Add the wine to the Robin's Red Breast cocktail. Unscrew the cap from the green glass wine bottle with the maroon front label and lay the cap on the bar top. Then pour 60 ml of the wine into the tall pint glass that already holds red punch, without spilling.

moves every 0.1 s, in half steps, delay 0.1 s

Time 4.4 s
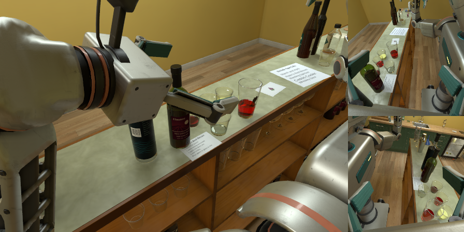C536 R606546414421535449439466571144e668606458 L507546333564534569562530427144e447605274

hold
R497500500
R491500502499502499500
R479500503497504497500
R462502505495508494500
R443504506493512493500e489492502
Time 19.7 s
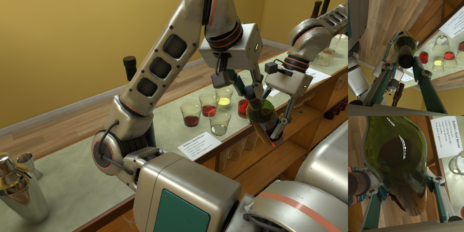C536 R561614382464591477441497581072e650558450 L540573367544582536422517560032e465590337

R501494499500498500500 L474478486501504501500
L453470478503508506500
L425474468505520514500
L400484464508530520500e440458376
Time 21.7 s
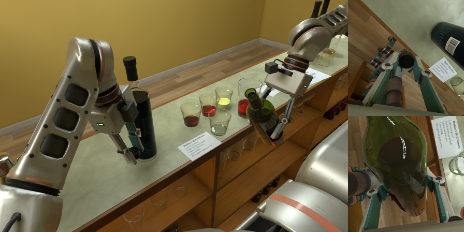C536 R561614382464590477441497581072e650559450 L463612353512599508540488591032e448584272

L423610502494552517500
L430610507494548517500
L444602507495538513500
L460586510495528510500
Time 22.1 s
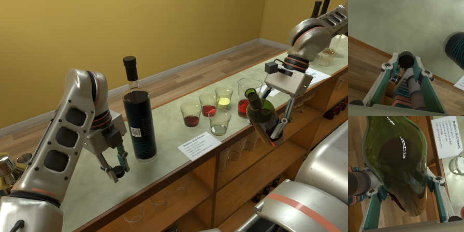C536 R561614382464590477441497581072e650559450 L450630354504600502565496575032e447589272

L477562507497518506500
L490538507
hold
hold
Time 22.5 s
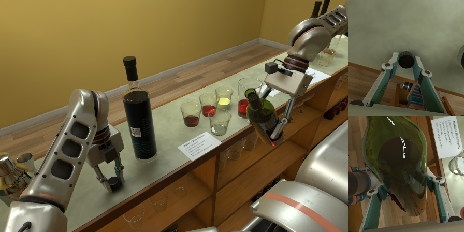C536 R561614382464590477441497581072e650559450 L446641355501600500573500568032e447591273

L500502500
hold
hold
L501502499
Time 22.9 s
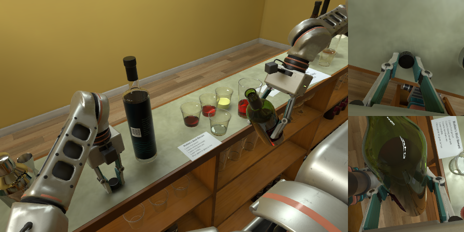C536 R561614382464590477441497581072e650559450 L446641355501600500573500568032e447592273

L501506499
L501510499
L500514500
L500500500
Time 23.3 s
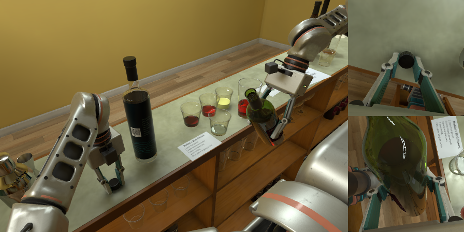C536 R561614382464590477441497581072e650559450 L447642355500600500573500568032e447592273

hold
hold
hold
hold
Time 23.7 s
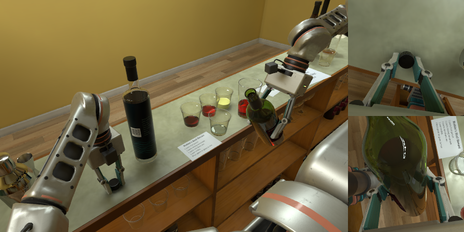C536 R561614382464590477441497581072e650559450 L446642355501600500573500568032e447592273

hold
R504494502497502500500 L500500500500502500520
R511492503493504498500
R520490507486506497500
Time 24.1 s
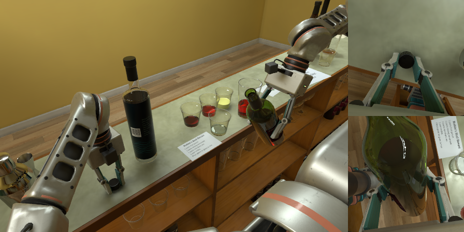C536 R561614382464590477441497581072e650559450 L446642355501600500573500568034e447592273

R526490511480508496500 L500498500
R532488517473512495500 L500490500
R536486521466516493500 L499478499
R536484527462518491500 L493452495
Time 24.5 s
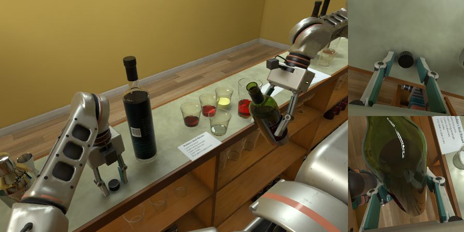C536 R565613384464587467446509583072e660567454 L446641355501600500574500568052e447591273

R533482530459518491500 L485428492
R530482532458520492500 L470412484
R524482535458520492500 L460410480
R521484535458520492500 L461424481
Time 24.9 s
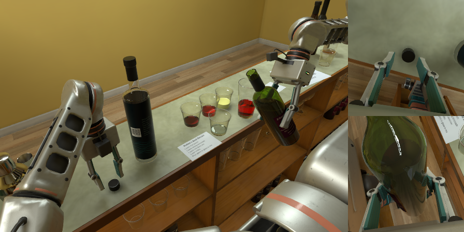C536 R571611389463579451456532584072e672577455 L443630354501600500574500568052e448585273

R518486535457518491500 L471444486
R514486533457520491500 L483468491
R513488532457520491500
R511488530458520492500 L497494497
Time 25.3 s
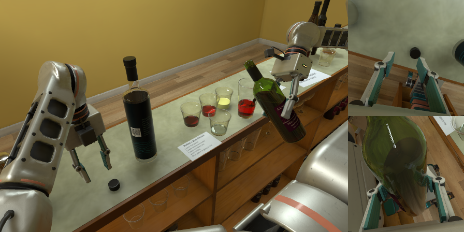C536 R573610394461568438465551579072e679584455 L439621352501600500574499568052e448582272

R513492526458518492500
R515494522458520492500
R516496518457520491500 L500500500
R521500511457520491500
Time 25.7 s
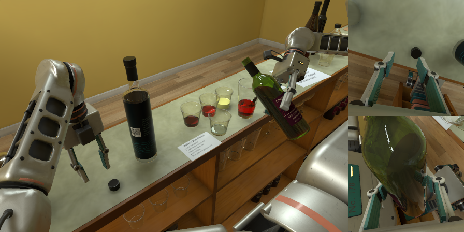C536 R575609399454551427478573565072e689593452 L438620351501600500574500568052e448582272

R524502505457518491500
R527506500458518492500
R529508496459518491500
R530508491464516493500
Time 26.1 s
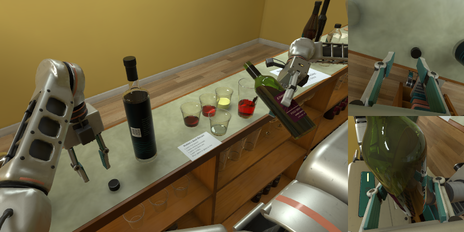C536 R579610400449536422486586549072e696598449 L438620351501600500574500568052e448581272

R527508488469512493500
R522506491479508495500
R515502492485506495500
R509500495
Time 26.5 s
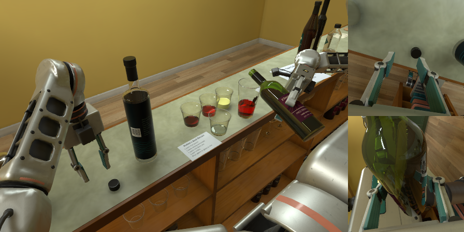C536 R583612399443523421493594533072e704601444 L438620351501600500574500568052e448581272

hold
hold
hold
hold
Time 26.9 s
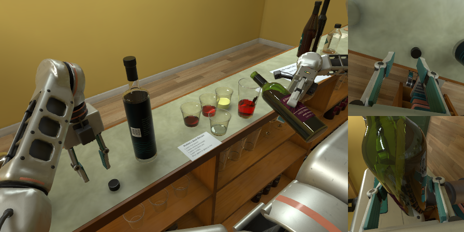C536 R584612398442521421494595530072e706601443 L438620351501600500574500568052e448581272

R500494500497500500500
hold
R500490500494500497500
R501486499492500497500 L500500500
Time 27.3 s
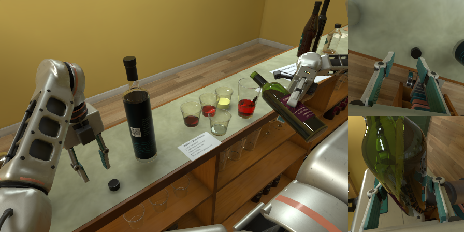C536 R584612398442521421494595529072e706601443 L438620351500600500574500568052e448581272

R501482499490500495500
R503480497487500495500
R503480497486500494500
R501480499483500494500e499496501
